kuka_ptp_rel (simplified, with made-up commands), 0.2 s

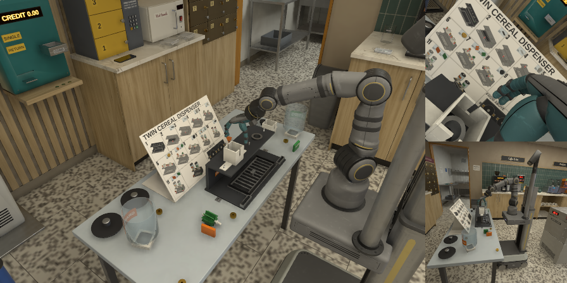R joints -47 -6 -36 119 -14 29 21, 473 75 236, 1 6 -100, 100 0 1, 72, tips 13 -4 104, 20 81 105, 6 81 105. Torso joints 475. Base. Camera -21 898 887, 49 -66 -57, -81 -59 -1

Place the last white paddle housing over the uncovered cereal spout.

GRIP(72.4)
